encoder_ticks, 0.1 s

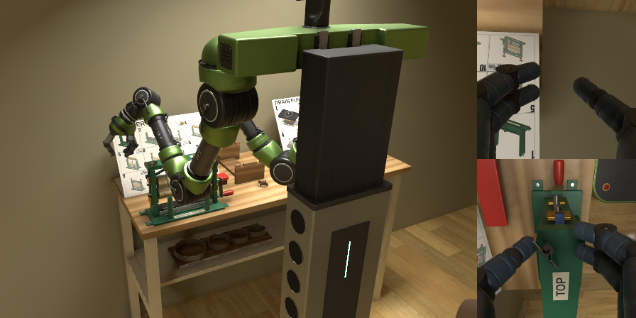R joints -39 28 112 -21 -107 -158, 502 74 236, -4 0 -100, -100 -9 4, 33, tips 0 -27 146, 12 22 146, -12 23 147. L joints 10 26 110 -43 -102 -117, 610 400 231, 32 11 -94, 0 99 12, 30, tips 0 24 146, 12 -23 147, -12 -23 147. Torso joints 611. Base. Camera -869 689 840, 81 -43 -40, -46 -89 1
1607,2372,3326,1815,833,248,33,0,-27,146,12,22,146,-12,23,147,2165,2344,3304,1555,885,714,30,0,24,146,12,-23,147,-12,-23,147,611,0,0,2048

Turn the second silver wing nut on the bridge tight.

1597,2348,3369,1805,812,246,34,0,-27,146,12,22,146,-12,23,146,2166,2344,3305,1556,885,713,29,0,24,146,12,-23,147,-12,-22,147,611,0,0,2048
